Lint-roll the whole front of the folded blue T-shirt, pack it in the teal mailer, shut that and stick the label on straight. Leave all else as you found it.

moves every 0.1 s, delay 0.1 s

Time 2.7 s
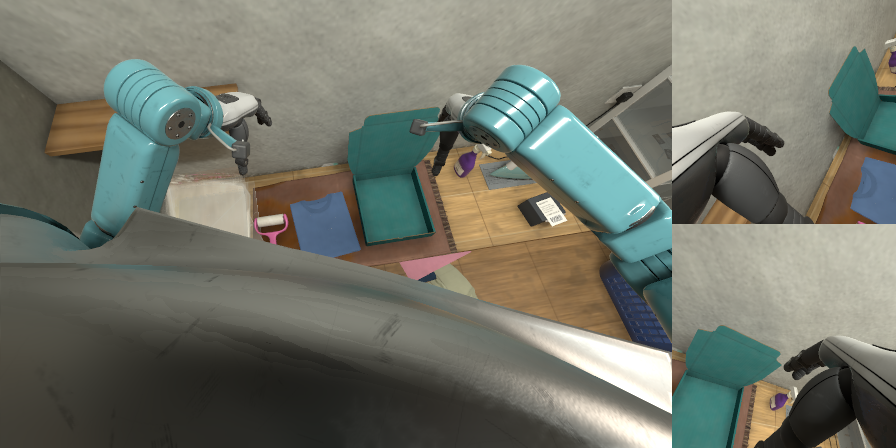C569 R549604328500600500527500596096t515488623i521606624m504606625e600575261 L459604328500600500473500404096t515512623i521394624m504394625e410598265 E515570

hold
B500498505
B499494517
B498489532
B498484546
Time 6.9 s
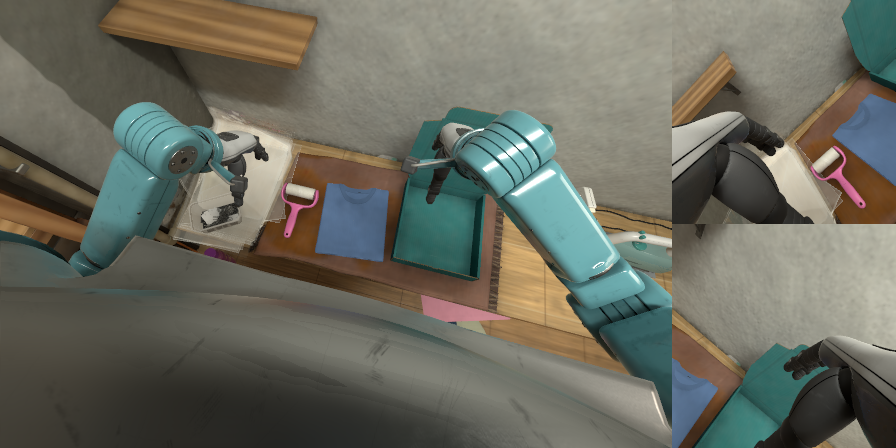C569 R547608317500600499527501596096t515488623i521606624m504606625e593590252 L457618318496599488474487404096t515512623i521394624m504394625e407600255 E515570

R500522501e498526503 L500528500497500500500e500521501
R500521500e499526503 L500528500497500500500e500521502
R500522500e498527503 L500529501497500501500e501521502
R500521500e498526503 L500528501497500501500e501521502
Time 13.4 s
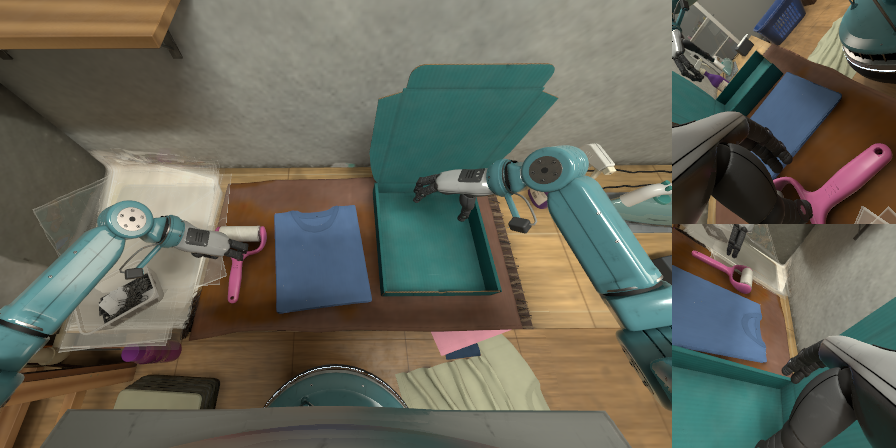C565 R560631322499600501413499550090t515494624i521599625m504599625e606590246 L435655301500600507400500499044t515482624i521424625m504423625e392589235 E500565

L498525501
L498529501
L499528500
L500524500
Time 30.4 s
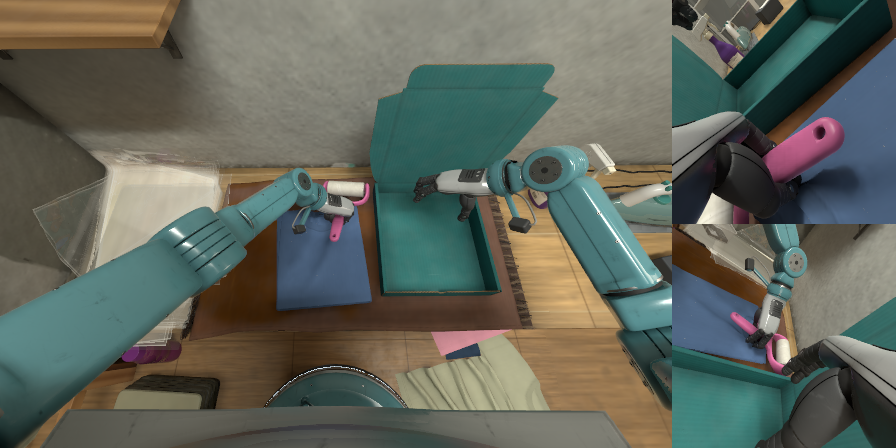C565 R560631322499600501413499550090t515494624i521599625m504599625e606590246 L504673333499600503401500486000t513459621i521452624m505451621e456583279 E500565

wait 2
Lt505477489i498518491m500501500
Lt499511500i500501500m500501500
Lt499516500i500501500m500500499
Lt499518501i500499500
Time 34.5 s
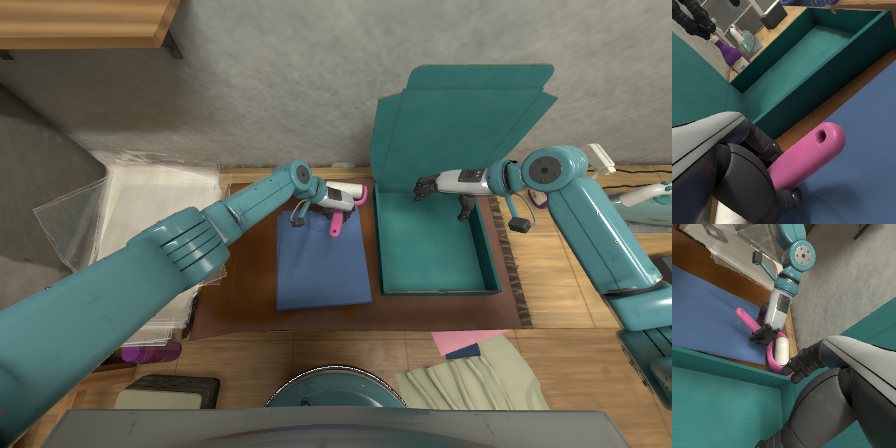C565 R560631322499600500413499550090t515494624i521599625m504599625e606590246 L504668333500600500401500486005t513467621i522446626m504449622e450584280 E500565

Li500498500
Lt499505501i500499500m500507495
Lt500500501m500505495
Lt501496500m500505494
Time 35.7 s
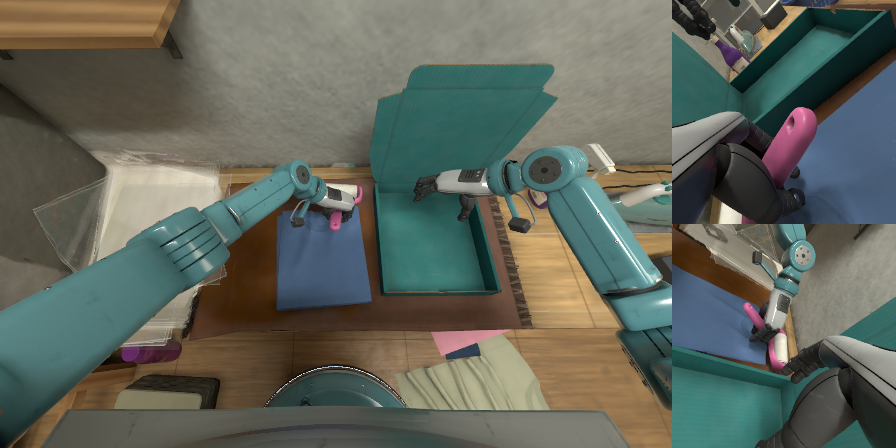C565 R560631322499600500413499550090t515494624i521599625m504599625e606590246 L504668333500600500401500486000t514470623i521444626m505466607e450584280 E500565

Lt497506498i500509496m500504492
Lt496508498i499510495
Lt498501500i499509495
Lt500497501i499507496
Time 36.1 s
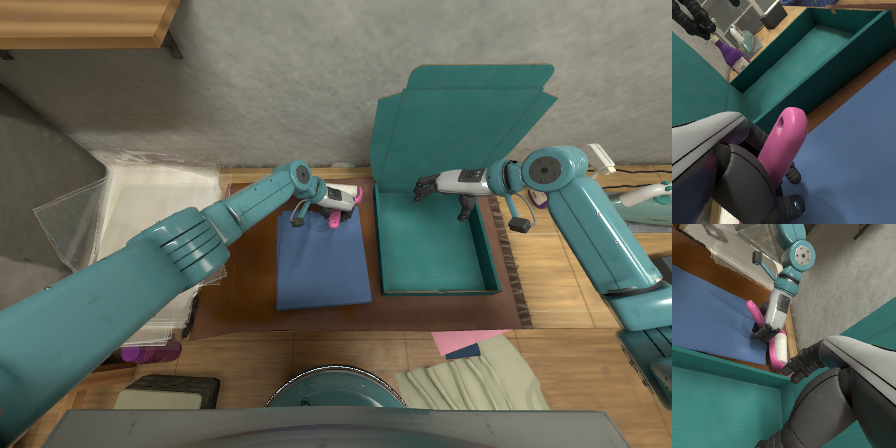C565 R560631323499600500413499550090t515494624i521599625m504599625e606590246 L504668333500600500401500486000t511477621i521455621m505469600e450584280 E500565

Li499506496m500501498
Li499504496
hold
Li500503496
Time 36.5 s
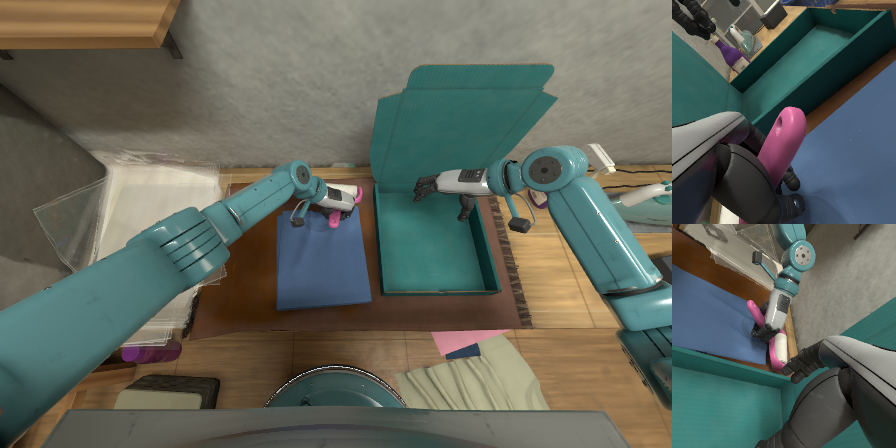C565 R560631323499600500413499550090t515494624i521599625m504599625e606590246 L504668333500600500401500486000t512474623i520462616m505469600e450584280 E500565

Lt500498500i500503496
Li500503496
Li499503496
Lt500511501i499502495
Lt498518501i499502496
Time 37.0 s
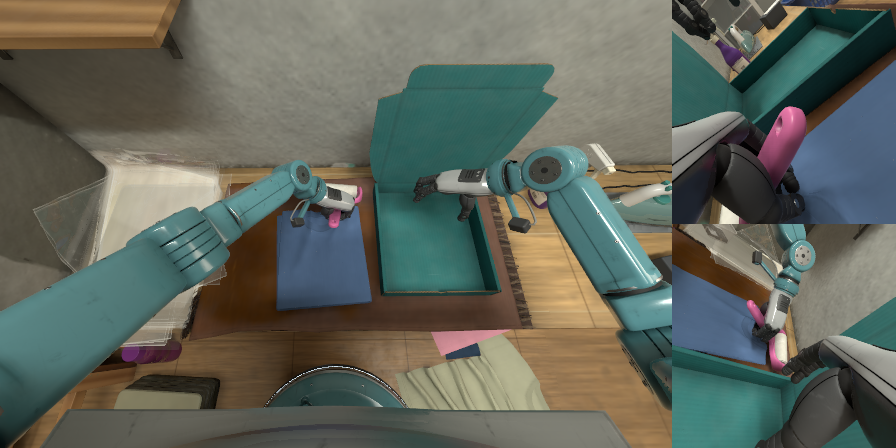C565 R560631323499600500413499550090t515494624i521599625m504599625e606590246 L504668333500600500401500486000t512474623i519466610m505469600e450584280 E500565

Lt498517501i500502496
Lt498512500i500502495m500501497
Lt499507500i500502495
Li500501495
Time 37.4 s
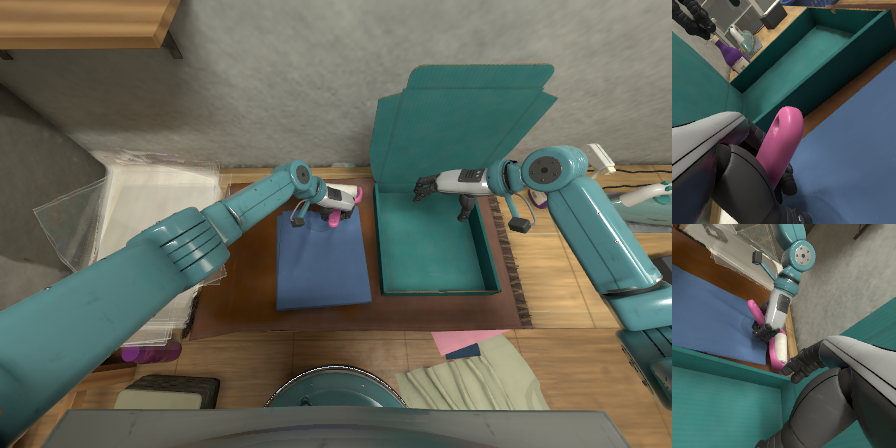C565 R560631323499600500413499550090t515494624i521599625m504599625e606590246 L504668333500600500401500486009t510493624i519469603m505470597e450584280 E500565

Li500501495m500501497
Li500501495m500501496
Lt498500500i500501495
Lt494499499i500501495
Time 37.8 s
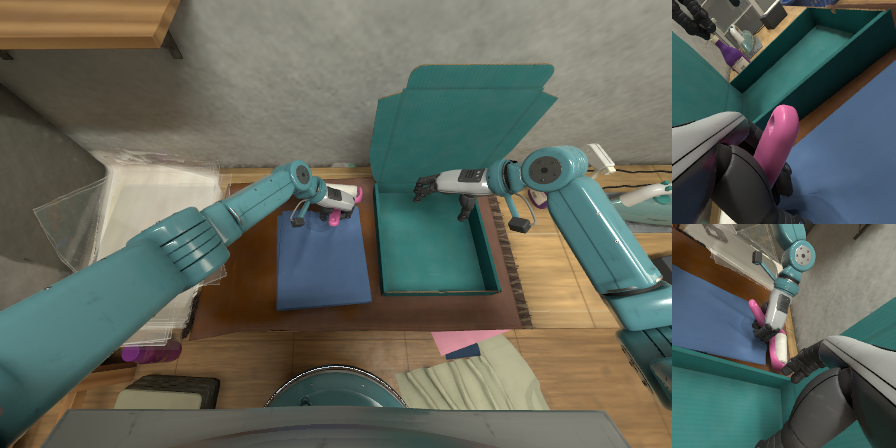C565 R560631322499600500413499550090t515494624i521599625m504599625e606590246 L504668333500600500401500486011t509496624i519470596m505471594e450584280 E500565

Li500501495
Lt497498499i500500495
Lt499497499i500500495
Lt500497500i500499496m501498496
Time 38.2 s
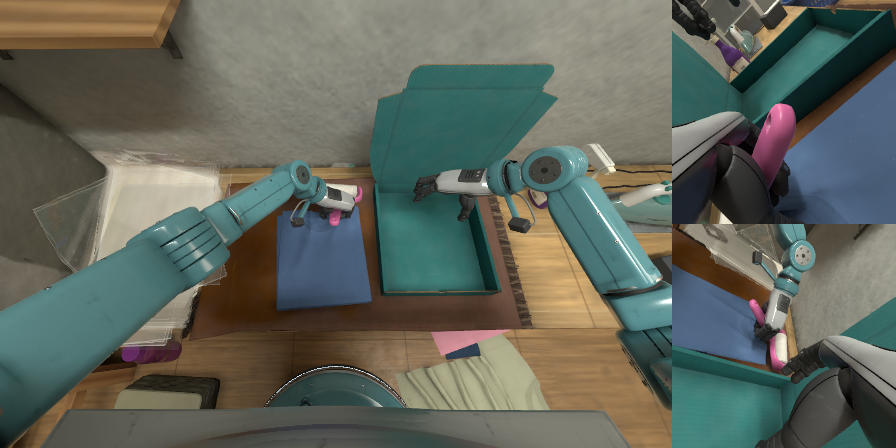C565 R560631323499600500413499550090t515494624i521599625m504599625e606590246 L504668333500600500401500486008t504494623i519471589m505471593e450584280 E500565

Lt501496500i500499495m500501492
Lt501496500i500499495
Lt500502500i500499495m500502496
Lt503506501i500499495m500501497
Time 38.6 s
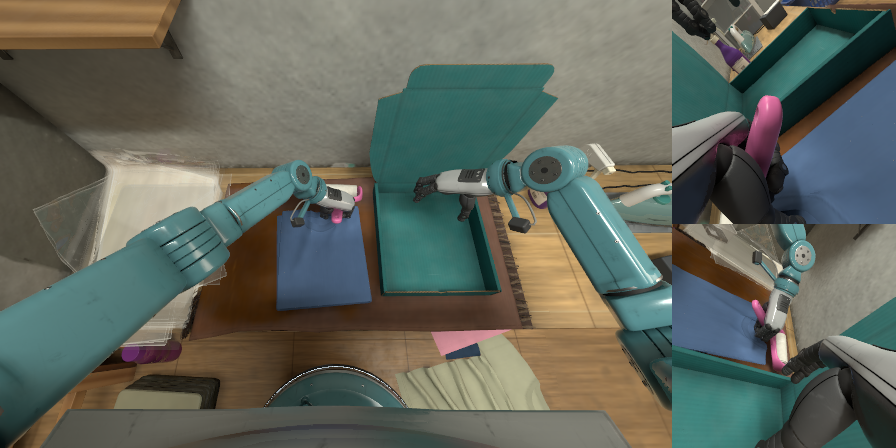C565 R560631323499600500413499550090t515494624i521599625m504599625e606590246 L504668333500600500401500486005t504490623i519470583m505471586e450584280 E500565

Lt504506501i500499495m500500497
Lt504503501i500499495m500500496
Lt501501500i500498495m500500496
Lt501500501i501498496
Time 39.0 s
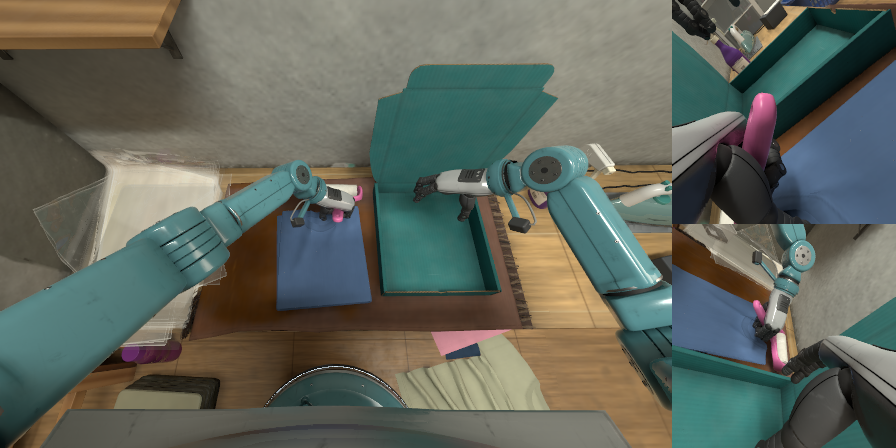C565 R560631323499600500413499550090t515494624i521599625m504599625e606590246 L504668333500600500401500486012t508496624i519468576m505471582e450584280 E500565

Lt501500500i501498496m500500498
Li501498496
Li500498496
Li500497496
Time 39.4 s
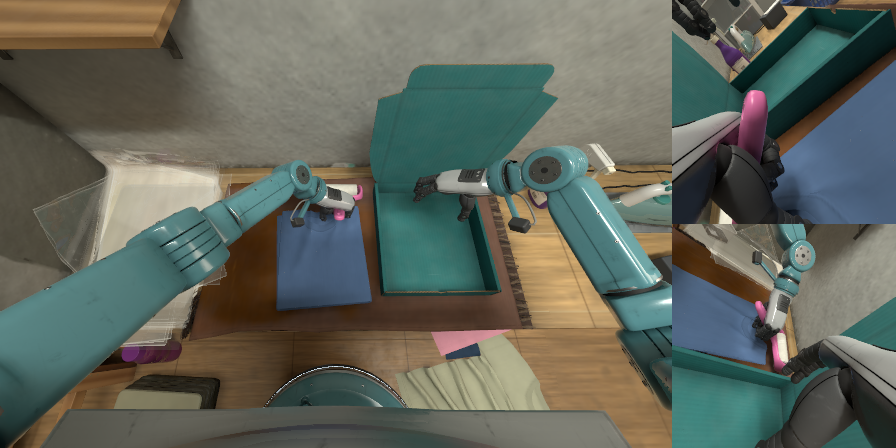C565 R560631323499600500413499550090t515494624i521599625m504599625e606590246 L504668333500600500401500486013t509496624i520465572m505471581e450584280 E500565

Li500497496m500497496
Li500497497m500498495
Li500497496m500498495
Li500497496m500498495
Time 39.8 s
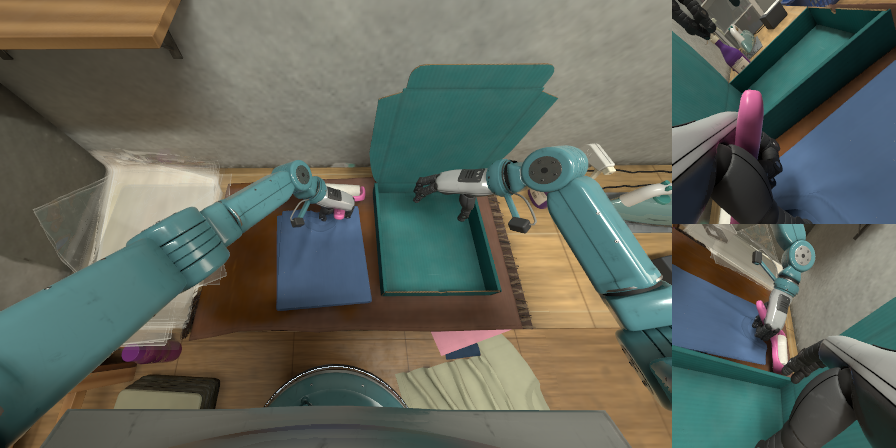C565 R560631322499600500413499550090t515494624i521599625m504599625e606590246 L504668333500600500401500486016t509496624i520462568m505469576e450584280 E500565

Lm500498495
Li501497496m500498495
Lt499500500i501497496m500498495
Lt495499499m501497495
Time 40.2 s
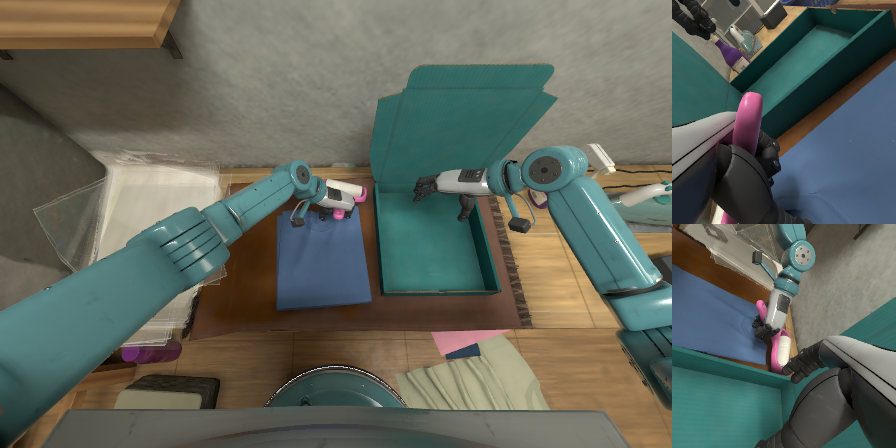C565 R560631323499600500413499550090t515494624i521599625m504599625e606590246 L504668333500600500401500486018t509496624i520460566m505467571e450584280 E500565

Lt494501499i501497497
Lt495502499i501497497m500497497
hold
hold
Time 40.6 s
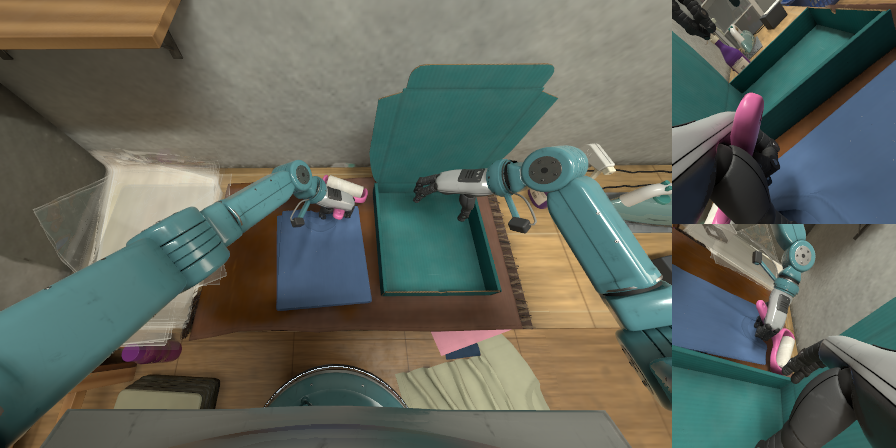C565 R560631322499600500413499550090t515494624i521599625m504599625e606590246 L504668333500600500401500486022t503498623i521458563m506464567e450584280 E500565

Lt496490499i499500500m500496497
Lt498479501i498500501
Li497500501
Lm499496497
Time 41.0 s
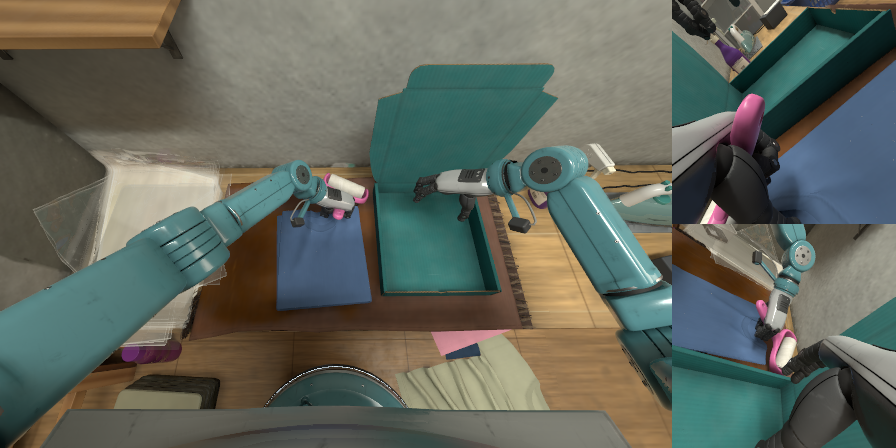C565 R560631322499600500413499550090t515494624i521599625m504599625e606590246 L504668333500600500401500486010t500485623i520458564m505462566e450584280 E500565

Lm499497496
Li502500498m500497496
Li503500498m501497496
Li503499497
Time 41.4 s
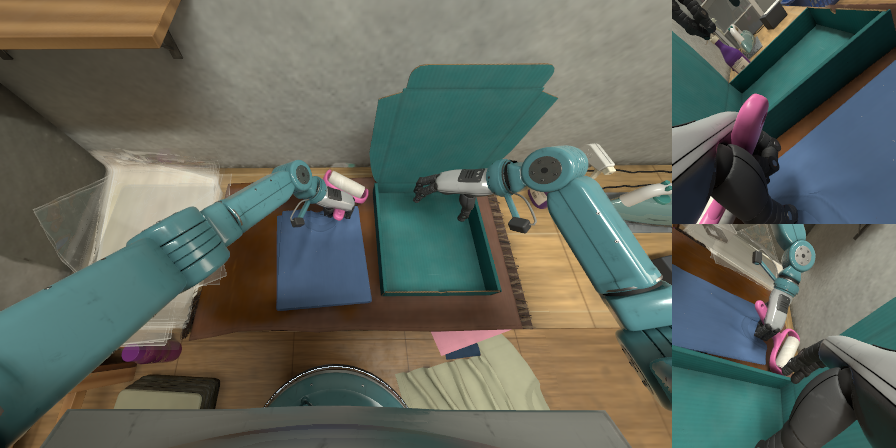C565 R560631322499600500413499550090t515494624i521599625m504599625e606590246 L504668333500600500401500486003t500477624i521458563m505461565e450584280 E500565

hold
hold
L504493499498496498500
L508485497495492496500i499500501m500498499
L509481494493490494500i498500503m500497498
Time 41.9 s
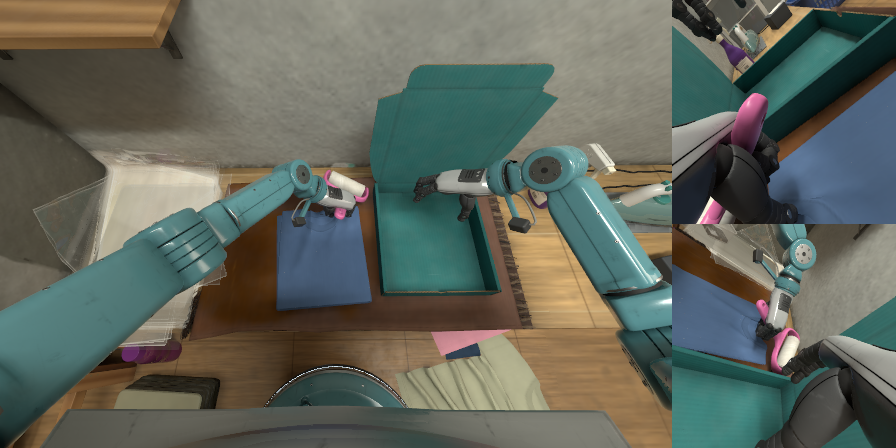C565 R560631322499600500413499550090t515494624i521599625m504599625e606590246 L505666333502600498402502482003t501477624i522458562m505461565e449584279 E500565

L510480492492489493500i497500503m500496497
L508484492491488493500
L506489492491487493500m500497496
L504492492491487492500i501501498m501497495
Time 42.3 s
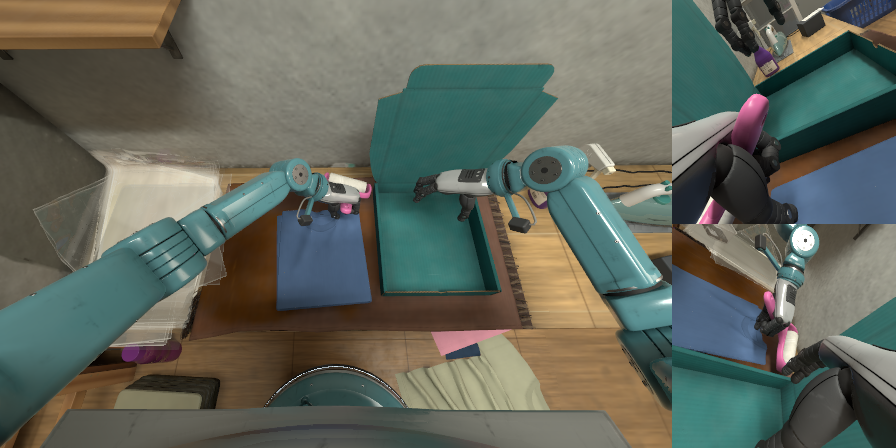C565 R560631323499600500413499550090t515494624i521599625m504599625e606590246 L510658329514598485408508462003t501477624i519458566m505461565e440588276 E500565

L504492490491488492500i503501497
L504492489491488492500
L505493489491487493500
L504494490492488493500e488506490
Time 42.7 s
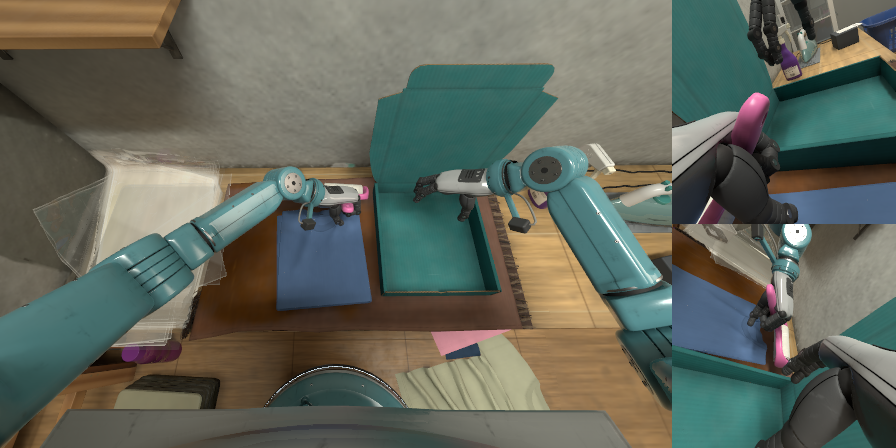C565 R560631322499600500413499550090t515494624i521599625m504599625e606590246 L512655324529593476418511444002t501477624i522459563m506461564e434592271 E500565

L504494492494490494500
L502497495496494497500
L501499498
hold
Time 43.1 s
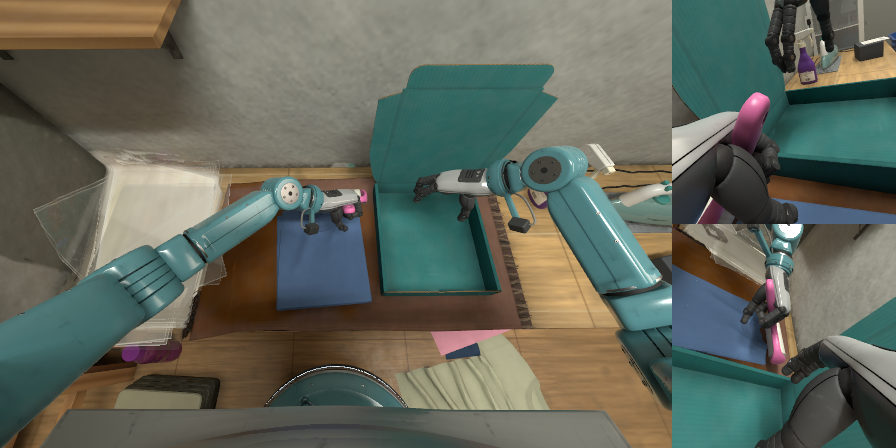C565 R560632323499600500413499550090t515494624i521599625m504599625e606590246 L513653322536589473424512436002t501477624i522459563m506461564e432593269 E500565

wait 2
L500501499
L500503497
L499504496
L499504497
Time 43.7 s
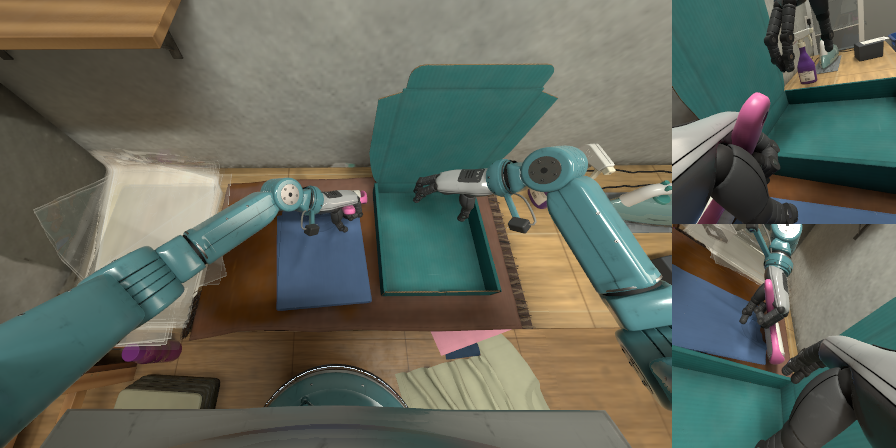C565 R560631323499600500413499550090t515494624i521599625m504599625e606590246 L513654321536589473424512436002t501477624i522459563m506461564e431593269 E500565

L500504497
L501504497
L500504497
L499504497
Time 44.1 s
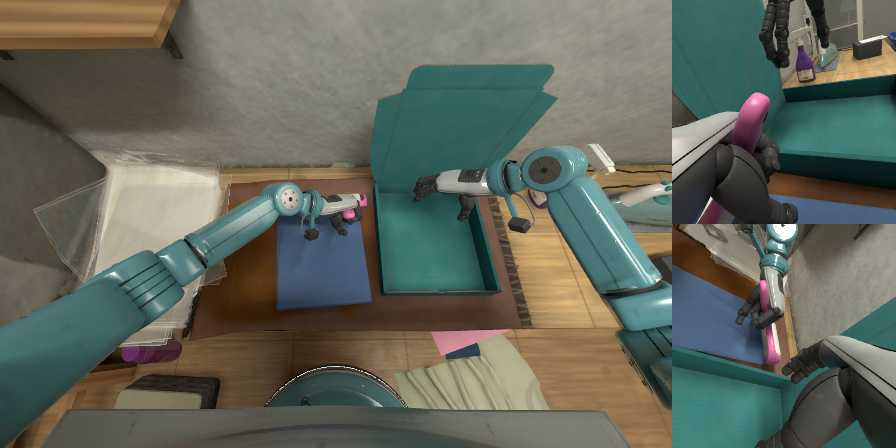C565 R560631323499600500413499550090t515494624i521599625m504599625e606590246 L513656319536589473424512436002t501477624i522459563m506461564e431594268 E500565

L499504498
L500503499
L501503500
L500503500
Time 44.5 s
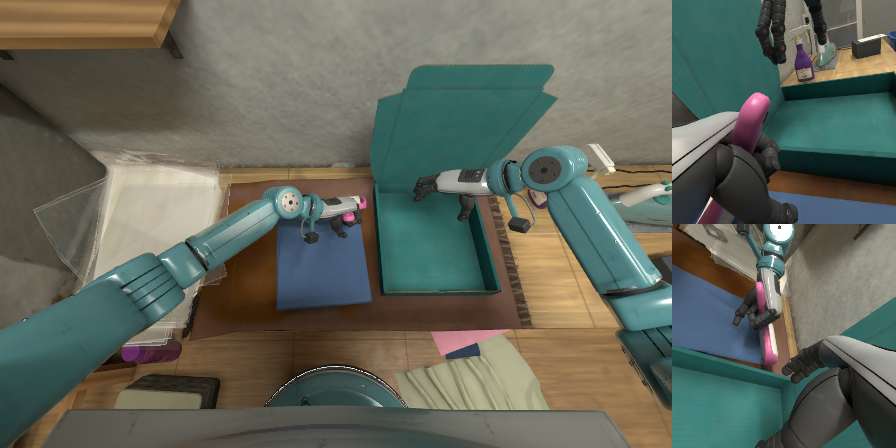C565 R560631323499600500413499550090t515494624i521599625m504599625e606590246 L513658318536589473424512436002t501477624i522459563m506461564e432595267 E500565

L500503500
L500503500
L500504500
L500504500
